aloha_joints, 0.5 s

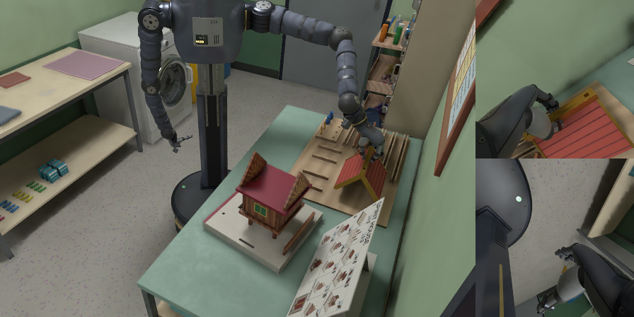R joints -6 13 -98 24 -83 32 -104, -157 -171 558, -63 68 -39, -27 -65 -71, 96, tips 15 -12 123, 21 106 124, 4 106 125, -13 107 122, -28 104 102. L joints 74 67 -98 75 -135 59 -89, 569 592 990, 4 5 -100, -49 -87 -6, 13, tips 15 -30 124, 23 -58 125, 7 -58 125, -10 -42 56, -22 -42 51. Torso joints 844. Base. Camera 1608 55 1821, -78 4 -62, 4 100 1
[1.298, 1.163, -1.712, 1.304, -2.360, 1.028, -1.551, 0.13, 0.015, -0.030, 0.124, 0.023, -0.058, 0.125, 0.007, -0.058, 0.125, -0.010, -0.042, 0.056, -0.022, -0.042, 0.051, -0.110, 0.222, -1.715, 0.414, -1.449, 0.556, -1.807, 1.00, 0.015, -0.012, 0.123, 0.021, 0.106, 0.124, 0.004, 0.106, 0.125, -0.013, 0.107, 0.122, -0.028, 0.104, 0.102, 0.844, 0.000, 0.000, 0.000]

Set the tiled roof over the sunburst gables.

[1.358, 1.113, -1.702, 1.277, -2.244, 1.260, -1.320, 0.00, 0.017, -0.049, 0.117, 0.022, -0.049, 0.122, 0.005, -0.049, 0.121, -0.010, -0.044, 0.055, -0.022, -0.041, 0.051, -0.112, 0.222, -1.714, 0.413, -1.448, 0.555, -1.809, 1.00, 0.015, -0.012, 0.123, 0.021, 0.106, 0.124, 0.004, 0.106, 0.125, -0.013, 0.107, 0.122, -0.028, 0.104, 0.102, 0.844, 0.000, 0.000, 0.000]
